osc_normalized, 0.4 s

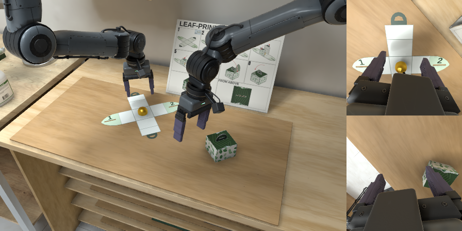R 94 -117 124, -14 11 -98, 89 -42 -17, 94. L 299 148 74, 3 -1 -100, 46 -89 3, 80. Base. Camera -541 -305 724, 72 27 -63, 34 -94 -2

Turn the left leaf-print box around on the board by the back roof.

[-0.099, 0.120, -0.243, -0.035, 0.027, -0.170, -1.00, 0.184, 0.215, -0.053, 0.003, 0.048, 0.266, -0.70, 0.000, 0.000, 0.000]
